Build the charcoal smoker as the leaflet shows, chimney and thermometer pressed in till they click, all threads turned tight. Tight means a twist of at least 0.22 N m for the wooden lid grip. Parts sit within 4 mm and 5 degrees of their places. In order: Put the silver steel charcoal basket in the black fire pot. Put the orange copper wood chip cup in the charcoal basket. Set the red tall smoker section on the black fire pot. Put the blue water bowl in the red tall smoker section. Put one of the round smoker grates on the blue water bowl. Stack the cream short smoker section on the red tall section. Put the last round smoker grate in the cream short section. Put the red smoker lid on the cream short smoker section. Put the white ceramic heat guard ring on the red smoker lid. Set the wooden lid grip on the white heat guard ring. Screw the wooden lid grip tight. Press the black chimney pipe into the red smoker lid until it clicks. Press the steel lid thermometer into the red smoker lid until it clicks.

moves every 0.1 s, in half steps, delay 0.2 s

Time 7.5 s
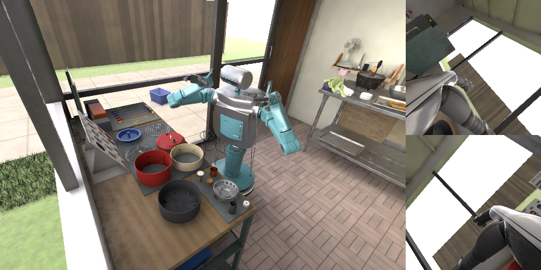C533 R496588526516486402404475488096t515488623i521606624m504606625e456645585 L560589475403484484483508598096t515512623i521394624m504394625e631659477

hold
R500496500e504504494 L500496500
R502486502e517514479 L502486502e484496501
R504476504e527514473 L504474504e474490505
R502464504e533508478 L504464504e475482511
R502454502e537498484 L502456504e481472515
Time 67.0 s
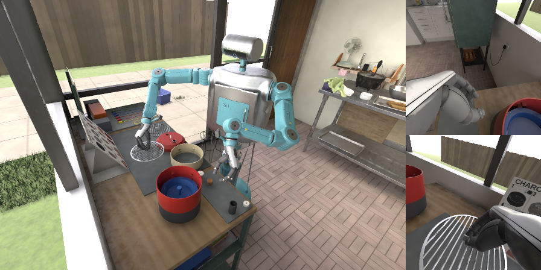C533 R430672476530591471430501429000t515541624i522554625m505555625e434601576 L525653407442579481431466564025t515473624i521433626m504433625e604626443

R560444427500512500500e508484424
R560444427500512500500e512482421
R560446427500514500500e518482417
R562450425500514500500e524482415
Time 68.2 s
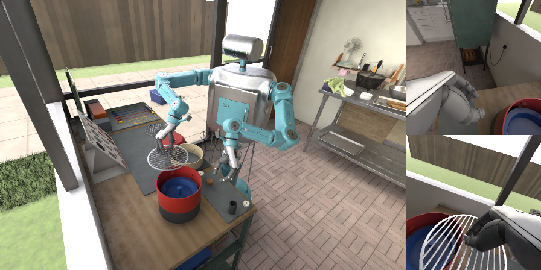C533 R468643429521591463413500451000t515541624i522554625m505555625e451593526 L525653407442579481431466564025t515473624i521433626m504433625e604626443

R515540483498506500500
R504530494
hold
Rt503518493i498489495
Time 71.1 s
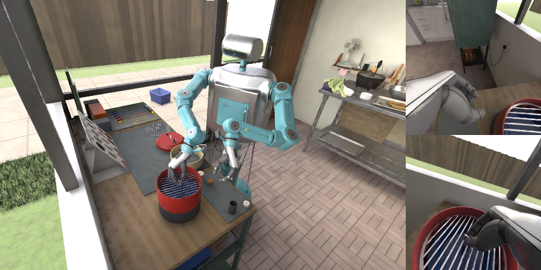C533 R482665407514592462407499463000t515540624i521555625m505555625e481609505 L525652407442579481431466564025t515473624i521433626m504433625e604626443

R493460520500504500500t500498500i500502500m500502500 L500500504
R490448534498508496500t500493500i500505500m500505500 L493496522
R489450552501516490500t500488500i500511500m500510500 L488500541
R486462573501524486500i500509500 L483518561
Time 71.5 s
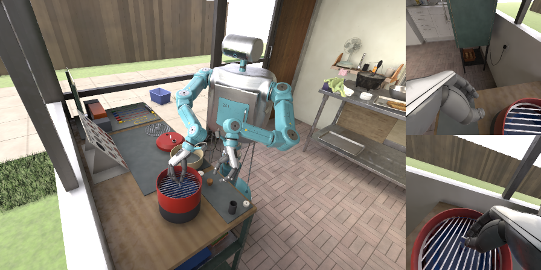C533 R482661409512592462405499468004t515538624i521557625m505558626e479608505 L525653407442579481431466564025t515473624i521433626m504433625e604626443

R483476589499530484500 L480538571
R483494599497532482500e429502552 L478554577
R485510601497532482500m499500500 L478560579
R485526601497530482500 L478564573e479534527
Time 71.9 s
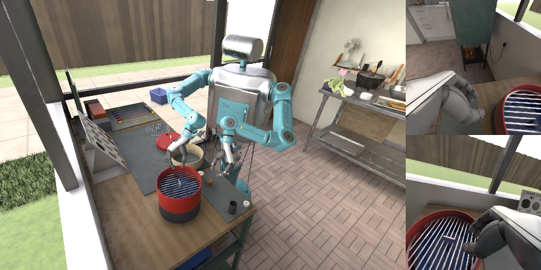C533 R480653420513590459402505480024t515528624i521566625m505567626e465605513 L523655416442579481431466564025t515473624i521433626m504433625e601631446

R487538597495530482500 L483562561
R487550591495532484500 L488554541
R490560586493532484500i501500500 L493544526
R490566576493530486500 L497526510
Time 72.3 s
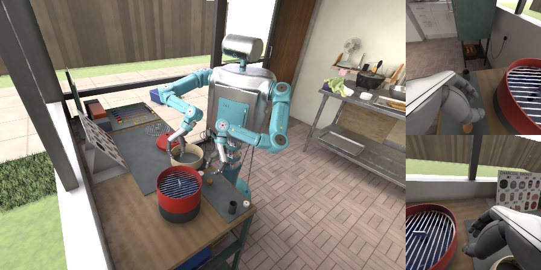C533 R476656444515586451402519505026t515526624i521567625m504567626e453609525 L518669433442579481431466564025t515473624i521433626m504433625e597638451

R493566566493528488500e484538545 L500510502500500498500
R496558546493522490500
R497546528494516492500e501534524
R499528512e503526512
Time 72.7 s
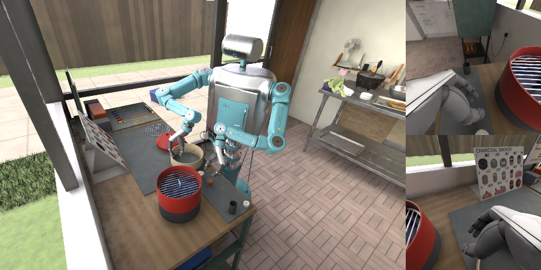C533 R474669459512582443408530524026t515526624i521567625m504567626e448619536 L517675437443580481431466564025t515473624i521433626m504433625e596641454

hold
hold
hold
B497498500
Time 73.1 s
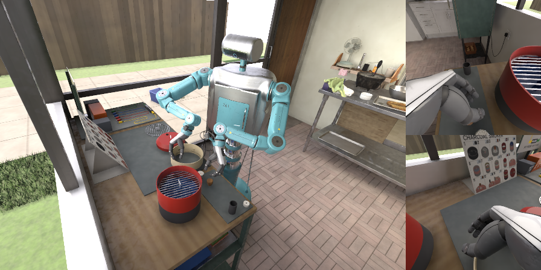C533 R473675463511580440411534530026t515526624i521567625m504567626e448624540 L517675437443580481431466564025t515473624i521433626m504433625e596641454

B489492500
B478484501
R498498506 B467477501
B459471501
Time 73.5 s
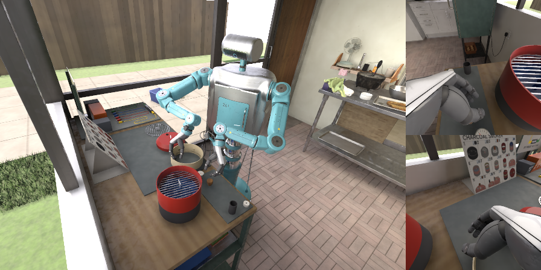C533 R473675465511580441411534530026t515526624i521567625m504567626e448623542 L517675438443580481431466564025t515473624i521433626m504433625e596641456

B453467501
B451466502
B452466502
B457469501
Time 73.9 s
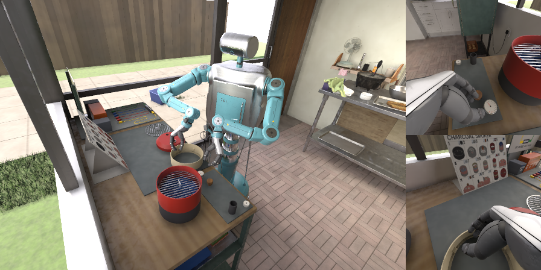C533 R472675486511580441411534530026t515526624i521567625m504567626e446623562 L515675459443580481431466564025t515473624i521433626m504433625e595641477

B464474501
B473481501
B484489500
hold
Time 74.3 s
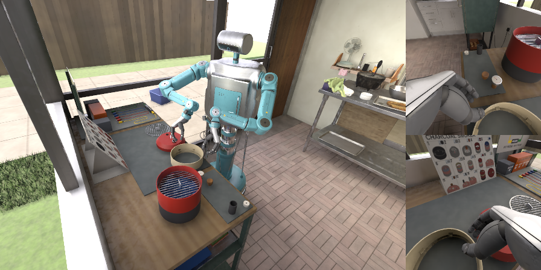C533 R470675507511580440411534529026t515526624i521567625m504567626e444623586 L514675481443580480431467564025t515473624i521433626m504433625e593641501

L500502496
hold
hold
hold
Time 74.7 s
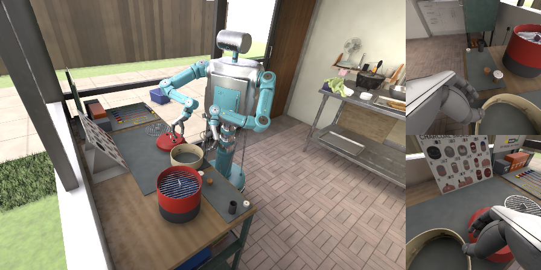C533 R470675514511580441411534529026t515526624i521567625m504567626e443623591 L513675488443580480431466564025t515473624i521433626m504433625e593641506

hold
hold
R493498484e506508496 L493498486
R484498469e510514493 L484498469
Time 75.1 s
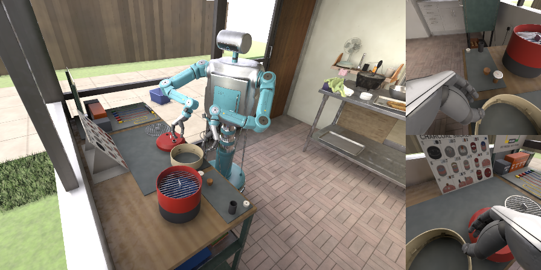C533 R470675514511580441411534529026t515526624i521567625m504567626e444623590 L513675488443580480431466564025t515473624i521433626m504433625e593641506

R476508459e515512487 L478506459
R476518457e515510483 L478518457
R482524463e517518487 L482524463
R487526475498502500500e518526493 L487526475
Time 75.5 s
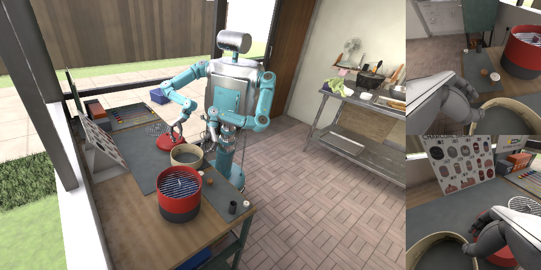C533 R467675508511580441411534529026t515526624i521567625m504567626e445625589 L511675483443580480431466564025t515473624i521433626m504433625e591640505

R493516488e512520499 L493516488
hold
R500500500
hold
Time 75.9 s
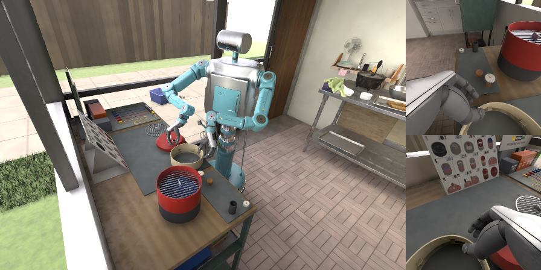C533 R464680503511580441411534530026t515526624i521567625m504567626e449629587 L508680477443580480431466564025t515473624i521433626m504433625e589639505

hold
R498518504 L500516502500498500500
R496534506502500502500e508522508 L498534504
R498540504e514532509 L498540504
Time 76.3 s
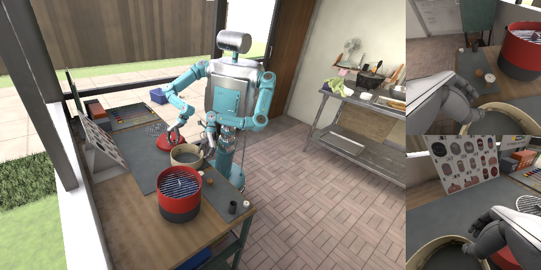C533 R464680503511579440411534530026t515526624i521567625m504567626e449630587 L508680477443580480431466564025t515473624i521433626m504433625e589639505

R500534500e514526507 L498534502500500502500
R500532500 L500532502
R500530502 L500530502
R498520502 L500518500
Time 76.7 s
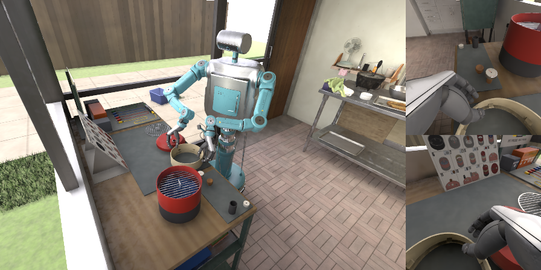C533 R463688503510580441411533530026t515526624i521567625m504567626e451635589 L507688477443580480430466563025t515473624i521433626m504433625e588642508

R500508500 L500506500
hold
hold
hold
Rt500505500i500495500m500494500 Lt500495500i501506500m500504500
